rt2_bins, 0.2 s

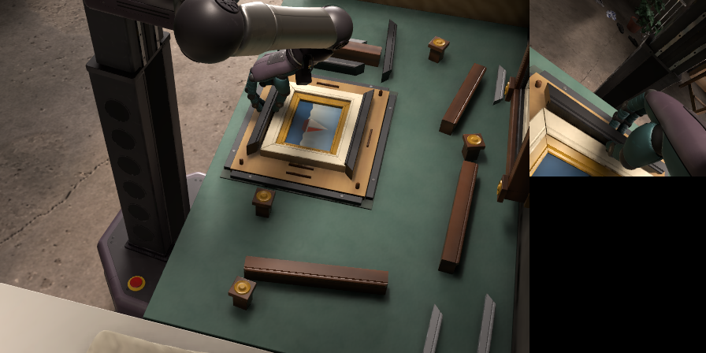R 241 -31 55, 0 1 -100, -99 -13 0, 15, tips 14 33 124, 23 63 125, 6 62 126, -10 43 56, -22 42 50. Base. Camera 630 -1013 1043, -25 61 -75, 93 38 0

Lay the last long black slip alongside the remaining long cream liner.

0 131 127 126 127 129 128 254 128 128 128 128 128 128 128 128 128 128 128 128 128 128 128 128 128 128
